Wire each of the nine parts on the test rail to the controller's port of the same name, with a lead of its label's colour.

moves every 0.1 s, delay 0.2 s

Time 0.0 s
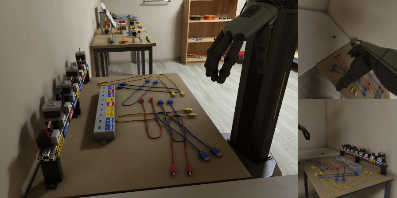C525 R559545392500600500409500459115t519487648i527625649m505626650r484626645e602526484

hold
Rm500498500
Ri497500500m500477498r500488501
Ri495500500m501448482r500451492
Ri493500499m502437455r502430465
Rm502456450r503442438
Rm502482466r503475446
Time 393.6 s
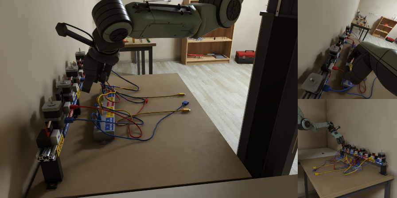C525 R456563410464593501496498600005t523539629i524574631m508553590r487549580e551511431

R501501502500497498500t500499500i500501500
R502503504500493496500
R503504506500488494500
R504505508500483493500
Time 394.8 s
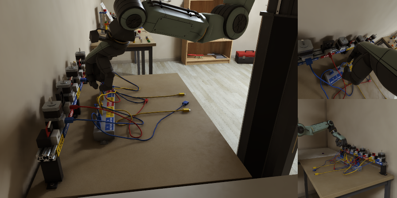C525 R464569420498599489428506569006t522538629i524574631m508553590r487549580e564522447

R509507512500470494500
R508508512499470495500
R508508512499471495500
R509507512499471495500
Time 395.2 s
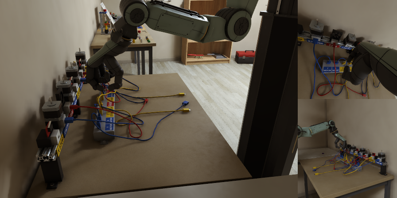C525 R468572425513599492406514531006t522538629i524574631m508553590r487549580e570525455

R509507511498470495500
R509508512498470496500
R509508512498470496500
R509508512499470496500
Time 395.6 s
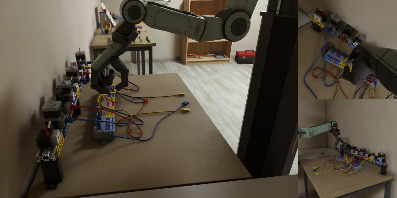C525 R472575431522597498403522486006t522538629i524574631m508553590r487549580e571526460

R509508511499470496500
R510508511498471496500
R510508511498471495500
R510508511498470495500
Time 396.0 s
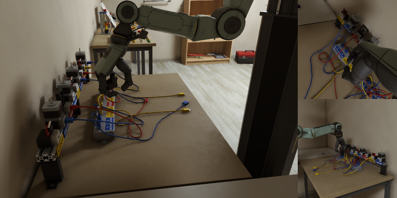C525 R477579436527596507421526444006t522538629i524574631m508553590r487549580e568526463

R509508511498470495500
R509508511498470495500
R509508511498471495500
R509509511498471494500
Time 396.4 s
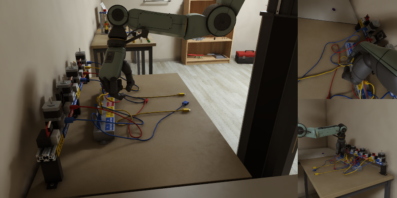C525 R481583442528595517456528415006t522538629i524575631m508553590r487549580e561523465

R509508511498471494500
R509508511498471495500
R508509511498470495500
R509509511498470494500
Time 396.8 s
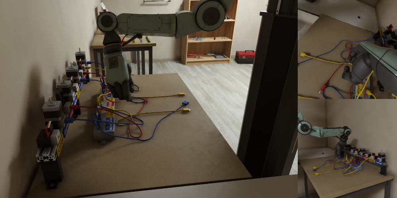C525 R485586447526593526500527404006t522538629i524575631m508553590r487549580e552519465

R509509510498471494500
R509509511498471494500
R509509511497471494500
R510509511497471494500
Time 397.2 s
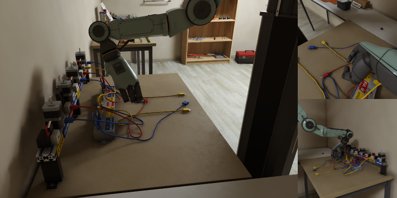C525 R489591452520592533545522413006t522538629i524575631m508553590r487549580e543514463

R510510512497471494500
R509510511497471494500
R508508511497472494500
R507507510497475494500
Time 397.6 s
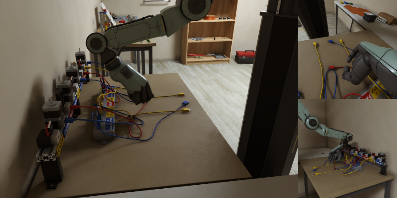C525 R493595458513592536580512441006t522538629i524575631m508553590r487549580e538509460

R506505508497480495500
R505504505498485496500
R504503503499491497500
R501501502500496498500
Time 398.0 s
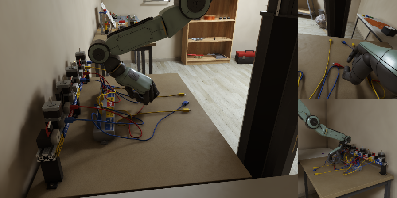C525 R495598462508593535596502472006t522538629i524575631m508553590r487549580e536508457

hold
R500500500500500500500
hold
hold
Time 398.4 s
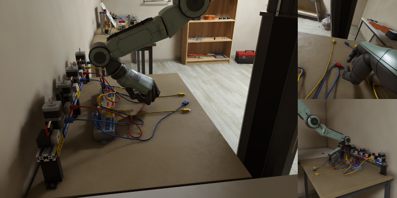C525 R496598462508593535597500478006t522538629i524575631m508553590r487549580e535507456

hold
R500506501500503500500
R500512502500505500500
R499512502
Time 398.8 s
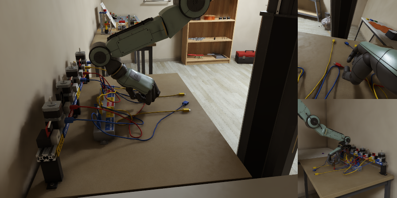C525 R496599462508593535597500477006t522538629i524575631m508553590r487549580e535507456

R500511501499501501500
R501508502
R502505504e484483500
R501502506500500500500e493493503
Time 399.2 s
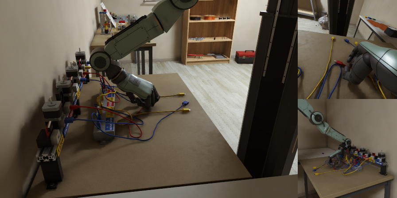C525 R497604463509593534596500473006t522538629i524575631m508553590r487549580e528500457

R502501508e512514506
R504501510e519521507
R503500510e514515506
R503500508
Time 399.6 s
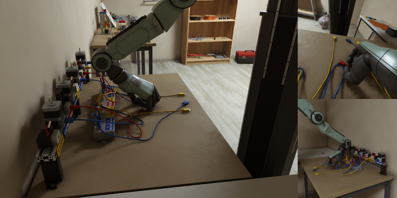C525 R497605466509593534596500473006t522538629i524575631m508553590r487549580e527500458

R502500505t500502500i500498500
Rt500505500i501495500
Ri501495500
Rt500504500i501495500
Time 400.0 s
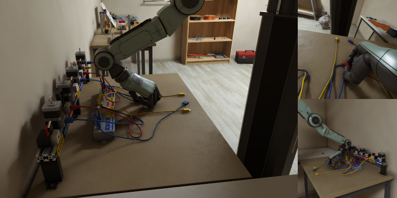C525 R498605469509594534596500473005t522539629i524573631m508553590r487549580e532505460

Rt500498500i500499500
Rt501507496i501491495m500499498r500500499
Rt502516491i503483490m500499496r500500496
Rt503523487i504479486
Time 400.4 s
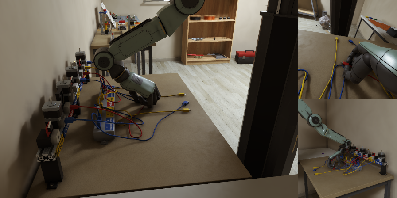C525 R498605469509593534596500473001t522541629i525569631m508553590r487549579e532505460

Rm500500496r500500496
Rm500500496r500500497
Ri504478486m500500496r500500497
Rm500500496r500501497
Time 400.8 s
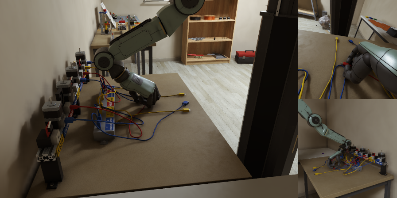C525 R498605469509593534596500473000t522543628i525568631m508552585r487549575e532505460

hold
R499500499t503523487i504478485m500500496r500501497
R497496499499502501500
R494491498498504503500t504523487m500501497r500501497
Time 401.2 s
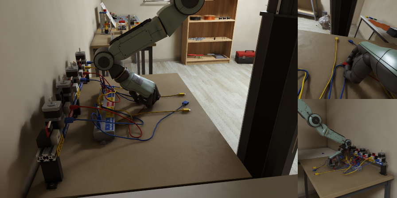C525 R498605469509593534596500473000t522543628i525568631m508552580r487550571e532505460

R490485497496507505500
R485481495494510508500
R481480495492513511500
R479482494490515512500
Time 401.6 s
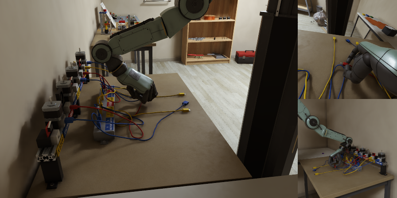C525 R494600468506595529594505465000t522544629i525568632m508553577r487551568e537509462

R478481493488516514500
R478480493486517516500
R480478493485517518500
R481476492485517519500
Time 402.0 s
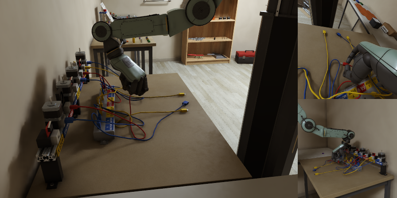C525 R484592464492599514581515443000t522544629i525568632m508553576r487551568e544514467

R482475491485517519500
R482474491484517519500
R482474492484517520500
R483475492484517520500
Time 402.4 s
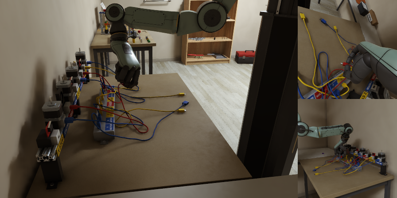C525 R475580459466594497558519421000t522544629i525568632m508553576r487551568e556521472

R483475491484517520500
R483474491484517520500
R484476491485516518500
R486479492487514516500
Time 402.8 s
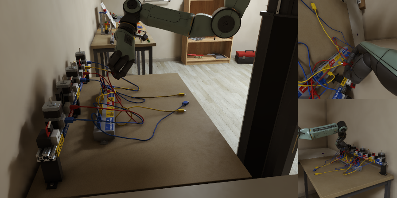C525 R466568455439578489531511406000t522544629i525568632m508553576r487551568e570526473

R488483494489511512500
R491488496492508509500
R495493497496505506500
hold
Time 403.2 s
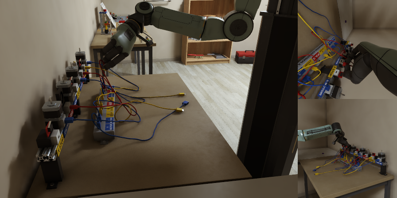C525 R460559452423562489511497401000t522544629i525568632m508553576r487551568e580529471

hold
R499500500
hold
R500502500
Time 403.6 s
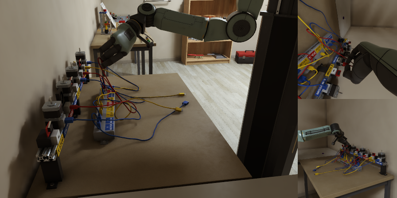C525 R459557452420559490509495400000t522544629i525568632m508553576r487551568e583529470

R500508500e500509500
R500517500e500518500
R500523500e500522500
R500526500e501521500
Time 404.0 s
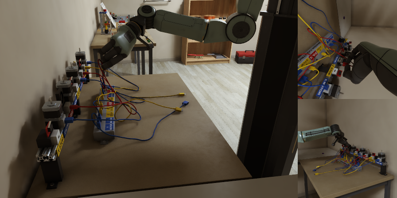C525 R459560452420559490509495400000t522544629i525568632m508553576r487551568e583531470

R500524500e501520500
R500520500e500520500
R500518500e500520500
R500513500e500520500
